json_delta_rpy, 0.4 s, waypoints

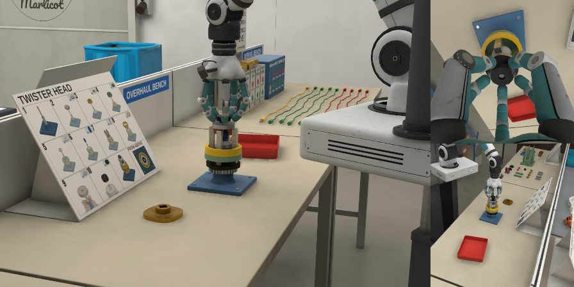R 528 19 182, 0 -1 -100, 74 -68 0, 41, tips 0 -28 146, 27 -9 147, 17 23 146, -17 23 147, -27 -9 147. Camera -504 1169 490, 66 -71 -24, -73 -68 1

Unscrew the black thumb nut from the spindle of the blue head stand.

{"arm": {"position": {"x": -0.2, "y": 0.4, "z": -0.6}, "rotation": {"roll": 0.1, "pitch": -0.2, "yaw": -48.2}, "thumb": {"thumb_x": 0.0, "thumb_y": -0.1, "thumb_z": 0.0}, "index": {"index_x": -0.2, "index_y": 0.0, "index_z": 0.0}, "middle": {"middle_x": 0.0, "middle_y": 0.4, "middle_z": -0.6}, "ring": {"ring_x": -0.1, "ring_y": 0.1, "ring_z": 0.0}, "little": {"little_x": 0.2, "little_y": 0.0, "little_z": 0.0}}}
